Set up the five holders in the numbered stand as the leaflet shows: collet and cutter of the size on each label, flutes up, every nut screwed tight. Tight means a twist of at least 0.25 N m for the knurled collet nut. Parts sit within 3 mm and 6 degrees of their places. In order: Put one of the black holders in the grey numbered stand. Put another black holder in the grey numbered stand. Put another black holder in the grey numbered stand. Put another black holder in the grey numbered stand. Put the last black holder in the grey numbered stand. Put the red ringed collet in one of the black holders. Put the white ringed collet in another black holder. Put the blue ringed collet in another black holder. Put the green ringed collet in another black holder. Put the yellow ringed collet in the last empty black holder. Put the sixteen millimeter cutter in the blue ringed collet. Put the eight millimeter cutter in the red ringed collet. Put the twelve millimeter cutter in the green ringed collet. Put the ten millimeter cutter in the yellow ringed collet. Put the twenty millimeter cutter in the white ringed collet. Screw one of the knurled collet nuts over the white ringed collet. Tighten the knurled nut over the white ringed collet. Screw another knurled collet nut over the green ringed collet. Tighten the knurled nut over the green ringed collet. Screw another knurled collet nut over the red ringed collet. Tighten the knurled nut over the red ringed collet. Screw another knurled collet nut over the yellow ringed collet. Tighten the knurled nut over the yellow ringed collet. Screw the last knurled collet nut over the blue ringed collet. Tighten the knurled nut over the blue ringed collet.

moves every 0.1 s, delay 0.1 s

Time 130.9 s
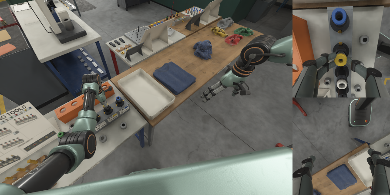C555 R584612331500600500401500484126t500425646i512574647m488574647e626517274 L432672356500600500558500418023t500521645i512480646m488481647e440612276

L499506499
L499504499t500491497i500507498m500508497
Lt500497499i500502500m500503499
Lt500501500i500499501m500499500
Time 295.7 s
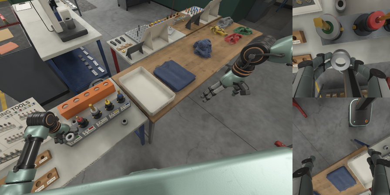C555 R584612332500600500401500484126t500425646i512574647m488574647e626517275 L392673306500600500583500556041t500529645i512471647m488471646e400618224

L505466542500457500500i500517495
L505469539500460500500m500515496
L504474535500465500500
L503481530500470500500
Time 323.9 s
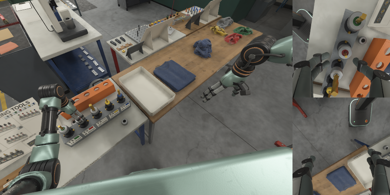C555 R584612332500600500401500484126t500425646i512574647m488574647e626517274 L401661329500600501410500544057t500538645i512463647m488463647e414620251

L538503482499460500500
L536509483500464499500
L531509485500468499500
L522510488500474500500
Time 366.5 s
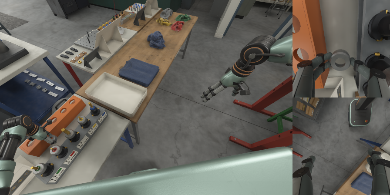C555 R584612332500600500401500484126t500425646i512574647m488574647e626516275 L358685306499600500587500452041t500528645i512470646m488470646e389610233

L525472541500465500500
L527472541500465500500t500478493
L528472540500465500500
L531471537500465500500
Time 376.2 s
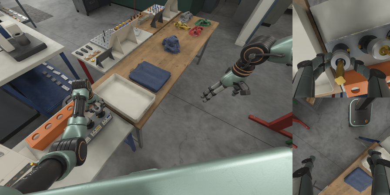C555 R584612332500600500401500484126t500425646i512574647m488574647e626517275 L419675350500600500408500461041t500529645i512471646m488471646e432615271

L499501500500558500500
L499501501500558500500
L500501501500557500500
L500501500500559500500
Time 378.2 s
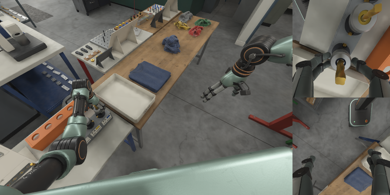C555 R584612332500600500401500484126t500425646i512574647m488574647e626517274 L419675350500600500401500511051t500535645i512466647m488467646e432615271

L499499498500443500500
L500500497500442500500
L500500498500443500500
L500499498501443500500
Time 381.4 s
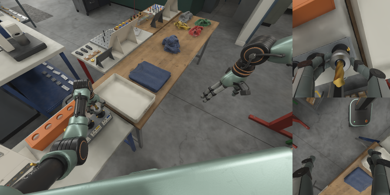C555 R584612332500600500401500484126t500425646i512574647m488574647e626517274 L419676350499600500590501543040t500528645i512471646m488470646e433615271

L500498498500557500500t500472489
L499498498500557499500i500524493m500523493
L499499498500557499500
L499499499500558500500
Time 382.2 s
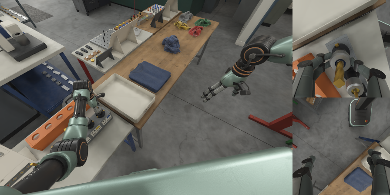C555 R584612332500600500401500484126t500425646i512574647m488574647e626517274 L419676349499600500536501407040t500528645i512471646m488471646e433616270

L498499499500557500500
L498499500500558500500
L499499500500558500500
L499499500500558500500
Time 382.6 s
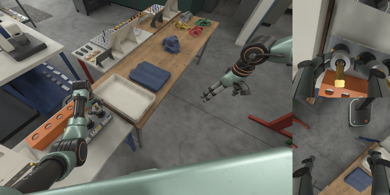C555 R584612332500600500401500484126t500425646i512574647m488574647e626517275 L419676349500600500456500410040t500529645i512471646m488471646e432616271

L499499500500557500500
L499499501500558500500
L499499501500557500500
L499498501500558500500
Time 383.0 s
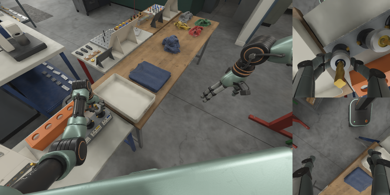C555 R584612332500600500401500484126t500425646i512574647m488574647e626517275 L419676350501600500404501472040t500528645i512471646m488471646e432615271

L500499501500557500500
L500499501501557500500
L500498500501557500500
L500499500500555500500t500480493i500517495m500516496
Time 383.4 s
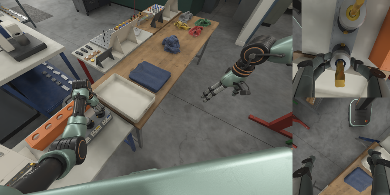C555 R584612332500600500401500484126t500425646i512574647m488574647e626517274 L419676350501600500414501551040t500528645i512471646m488471646e432615272

L501499500500550500500t500493498i500506499m500506499
L501499500500542500500t500501500i500499500m500499500
L500499499501524500500t500502500i500498500m500498500
L500499499t500503500i500497500m500497500
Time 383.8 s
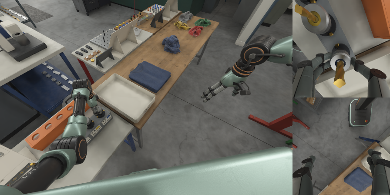C555 R584612332500600500401500484126t500425646i512574647m488574647e626517274 L419676350500600499463501593044t500530645i512469647m488469647e432614272

Lt500503500i500497500m500497500
L500499499500500500500
L499499498500498500500m500499500
L499499498500485500500t500502500i500501500
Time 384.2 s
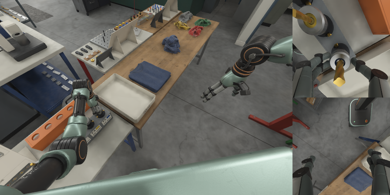C555 R584612332500600500401500484126t500425646i512574647m488574647e626517274 L419676350500600500466500594050t500533645i512466646m488466647e432615272

L498500498500469500500i500501500
L499500498500455500500i500501500
L499499498500446500500i500499500
L499499498500443500500
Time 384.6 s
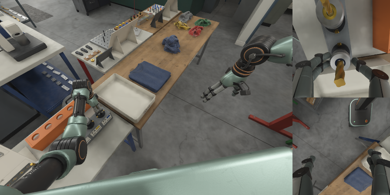C555 R584612332500600500401500484126t500425646i512574647m488574647e626517274 L419676350500600500419500559051t500535645i512466646m488466647e432615271

L499499498500443500500
L499499498500443500500
L499499497500442500500
L499499497500442500500
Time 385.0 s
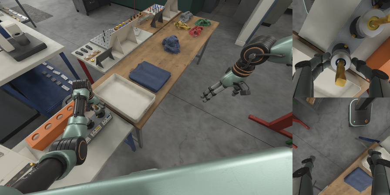C555 R584612332500600500401500484126t500425646i512574647m488574647e626517274 L419676350500600500400500491052t500535645i512466646m488466647e432615271

L499499498500442500500
L500499499500443500500
L500499499501444500500
L501499498501442500500
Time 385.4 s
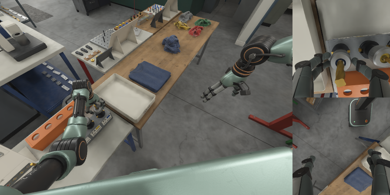C555 R584612332500600500401500484126t500425646i512574647m488574647e626517274 L419676350500600500439500421052t500535645i512466646m488466647e432615271

L500499498500442500500
L500499499500442499500
L500499499500443500500
L500499499500442500500
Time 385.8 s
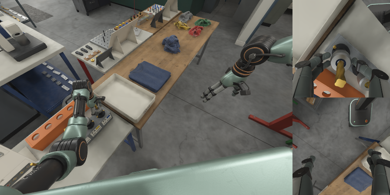C555 R584612332500600500401500484126t500425646i512574647m488574647e626517274 L419676350500600500516500401052t500535645i512466646m488466647e432615271

L501499499501442500500
L500499499501442500500
L500500499500443500500
L500499500500443500500
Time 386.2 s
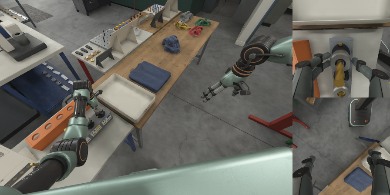C555 R584612332500600500401500484126t500425646i512574647m488574647e626517274 L419676350500600500589500455052t500535645i512466646m488466647e432615271

L500499500500443500500
L500499500500443500500
L499499499500443500500
L499499499501443500500
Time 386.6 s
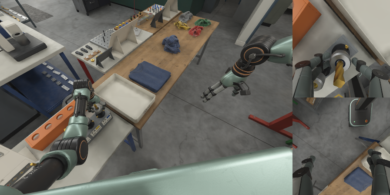C555 R584612332500600500401500484126t500425646i512574647m488574647e626517274 L420676350500600499597501525052t500535645i512466646m488466647e433615271

L499499499501443500500
L499500499500443500500
L498499499500444500500t500496500i500504500m500504500
L498499499500449500500i500505500m500505500
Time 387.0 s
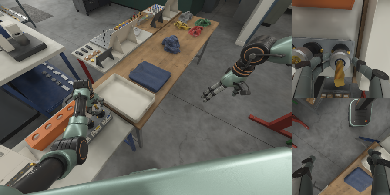C555 R584612332500600500401500484126t500425646i512574647m488574647e626517274 L419676350500600500539500592050t500534645i512466646m488467647e432615272

L499499499500460500500t500495500m500505500
L499499499500475500500t500496500i500501500m500501500
L500499499500494500500t500494499i500505499m500505499
L500499499500514500500t500481494i500515496m500516496
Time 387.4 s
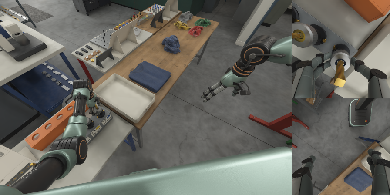C555 R584612332500600500401500484126t500425646i512574647m488574647e626517274 L419676350500600499502501600045t500531645i512469647m488469647e432615272

L500499499500531500500t500470488i500525492m500526492
L500499499500545500500t500467485i500527491m500527491
L500499499500552500500t500467486i500528491m500528491
L500499498500556499500
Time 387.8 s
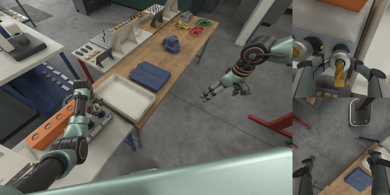C555 R584612332500600500401500484126t500425646i512574647m488574647e626517274 L419676350499600499548501588040t500528644i512470646m488471646e432615272

L500499498500558499500t500469487i500527492
L500499498501558500500m500527491
L500499498501558500500
L499499498500557500500
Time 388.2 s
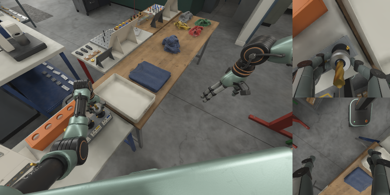C555 R584612332500600500401500484126t500425646i512574647m488574647e626517274 L420676350499600500597501525040t500528644i512471646m488471646e433615271

L499499499500558499500
L499499499500558499500t500470488i500525492m500526492
L499499499500557500500
L499499499500557500500
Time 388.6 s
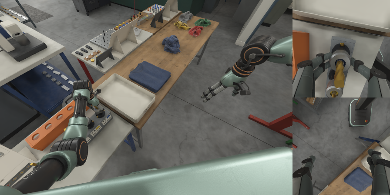C555 R584612332500600500401500484126t500425646i512574647m488574647e626517274 L419676350500600500584500445040t500528644i512471646m488471646e432615271

L499499499500558499500
L499499499500557499500
L499499499500557500500m500525492
L499499499500557500500
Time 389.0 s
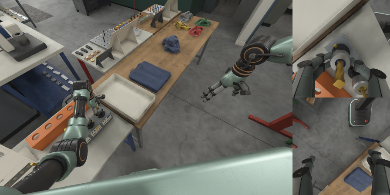C555 R584612332500600500401500484126t500425646i512574647m488574647e626517274 L419676349500600501517501401040t500528645i512471646m488471646e432616270

L499499500500558500500
L499499500499557500500
L499499500500558500500
L499499500500558500500
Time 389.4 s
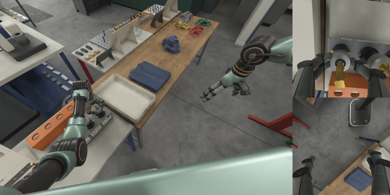C555 R584612332500600500401500484126t500425646i512574647m488574647e626517274 L419676350500600500431501428040t500528645i512471646m488471646e432615271

L499499500500557500500
L500499500500558500500
L500499500500558500500
L500499500500558501500
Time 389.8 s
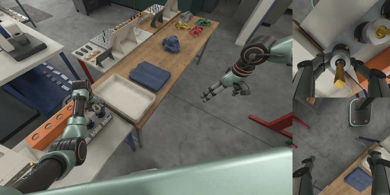C555 R584612332500600500401500484126t500425646i512574647m488574647e626517274 L419676350501600500400501501040t500528645i512471646m488471646e432615271

L500499500500558501500
L500499500500557500500
L500499500500556500500t500477492i500519495m500519495
R500499498 L500499500500550500500t500492498i500507499m500507499
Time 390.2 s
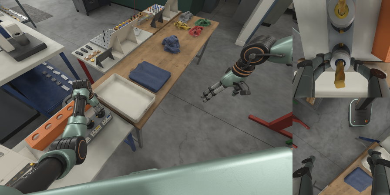C555 R584612332500600500401500484126t500425646i512574647m488574647e626517274 L419676350501600499426501567040t500528645i512471646m488471646e432615272

L500499499501541500500t500501500i500499500m500499500
L500499499501524500500t500502500i500498500m500498500
L500499499500509500500t500503500i500497500m500497500
hold
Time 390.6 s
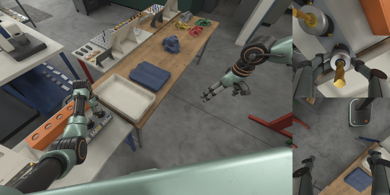C555 R584612332500600500401500484126t500425646i512574647m488574647e626517274 L419676350500600500466500594046t500531645i512468646m488468647e432615272

Lt500502500
L499499499501497500500t500501500
L499499498501484500500t500502500m500499500
L498499498500469500500
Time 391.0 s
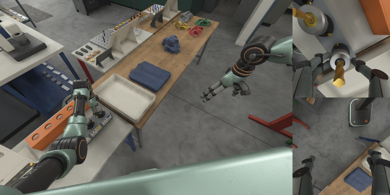C555 R584612332500600500401500484126t500425646i512574647m488574647e626517274 L419676350500600500458500591049t500533645i512467646m488467647e432615271

L498500498500455500500
L499500498500447500500
L499499498500443500500t500501501
L499499498500443500500
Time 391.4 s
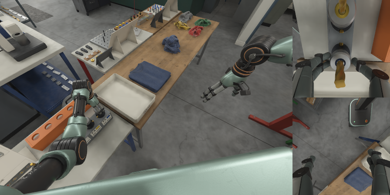C555 R584612332500600500401500484126t500425646i512574647m488574647e626517274 L419676350500600500414500551051t500534645i512467646m488466647e432615271

L499499498500442500500
L499499497500443500500
L500499497500443500500
L500500498500443500500
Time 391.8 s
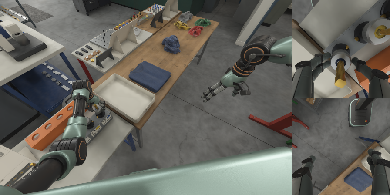C555 R584612332500600500401500484126t500425646i512574647m488574647e626517274 L419676350500600500408500461051t500535646i512467646m488466647e432615271

L500499499500443500500
L500499499500442500500
L500499498501442500500
L500499498501442500500
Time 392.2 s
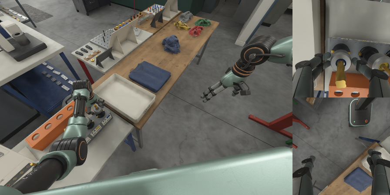C555 R584612332500600500401500484126t500425646i512574647m488574647e626517274 L419676349500600500466500406051t500535646i512467646m488466647e432615271

L500499498500443500500
L500499499500442499500
L501499499501443500500
L500499500501443500500
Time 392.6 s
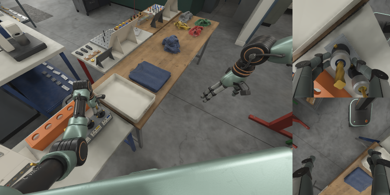C555 R584612332500600500401500484126t500425646i512574647m488574647e626517274 L419676349500600500536500407051t500535646i512467646m488466647e432615271

L500499500500442500500
L500499500500441500500
L500499499500443500500
L500499499500442500500
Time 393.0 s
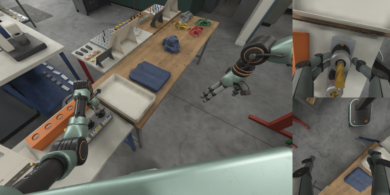C555 R584612332500600500401500484126t500425646i512574647m488574647e626517274 L420676350499600500597501474051t500535646i512467646m488466647e433615271

L499499499500443500500
L499499500501442500500
L499500499501442500500
L499500499500443500500
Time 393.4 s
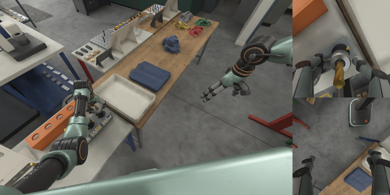C555 R584612332500600500401500484126t500425646i512574647m488574647e626517274 L419676350500600500585500553051t500535646i512467646m488466647e432615271

L499499499500443500500
L499498500500444500500t500496500i500504500m500504500
L499499499500450500500t500495500i500505500m500505500
L498499499500459500500t500495500m500505500
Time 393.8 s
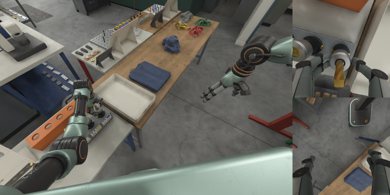C555 R584612332500600500401500484126t500425646i512574647m488574647e626517274 L419676350500600499530501595048t500533646i512468646m488468647e432615272

L499499499500476500500t500495500i500499500m500499500
L500499499501493500500t500493498i500505499m500505499
L500499499501514500500t500480493i500516496m500516496
L500499499500531500500t500469487i500526492m500527492
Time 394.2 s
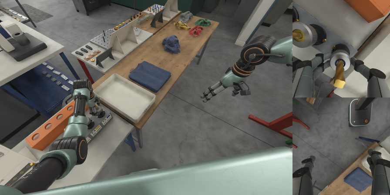C555 R584612332500600500401500484126t500425646i512574647m488574647e626517274 L419676350500600500504500600044t500529646i512469646m488469647e432615272

L500499499500544500500t500467485i500528491m500528491
L500499498500551500500i500528491m500528491
L500499498500554500500t500469487i500527492
L500499498500554500500t500470488i500526492m500526492
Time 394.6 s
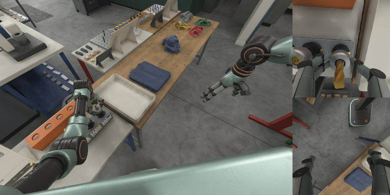C555 R584612332500600500401500484126t500425646i512574647m488574647e626517274 L419676350499600499564501577040t500528645i512470646m488470646e432615272

L500499498500554499500
L500499498500554499500t500471488i500525492m500525492
L499499498500554500500t500471489i500525493
L499499498501556500500t500472489
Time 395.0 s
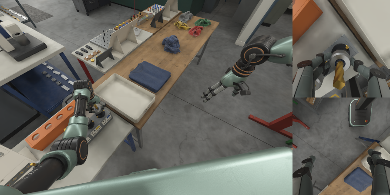C555 R584612332500600500401500484126t500425646i512574647m488574647e626517274 L420676350499600500600501501041t500528645i512470646m488470646e433615271

L499499498500555500500
L499499499500555499500
L499499499500554499500
L499499499500555500500
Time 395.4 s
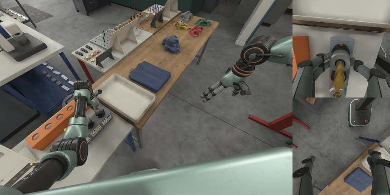C555 R584612332500600500401500484126t500425646i512574647m488574647e626517274 L419677350500600500578500438041t500528645i512471646m488470646e433615271

L499499499500555500500
L499499499500555500500
L498499499500555499500
L498499500500555500500
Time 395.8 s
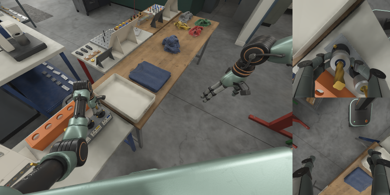C555 R584612332500600500401500484126t500425646i512574647m488574647e626517274 L419677349500600501511501401041t500528645i512471646m488470646e432616270

L499499500500554500500i500524493m500524493
L499499500500555500500
L499499500500555500500
L499499500500554500500
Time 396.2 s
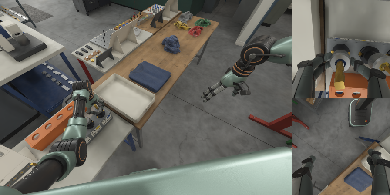C555 R584612332500600500401500484126t500425646i512574647m488574647e626517274 L419677350500600501438501422041t500528645i512471646m488471646e432615271

L499499500500555500500
L499499500500555500500
L500499500500555501500
L500499500500553501500
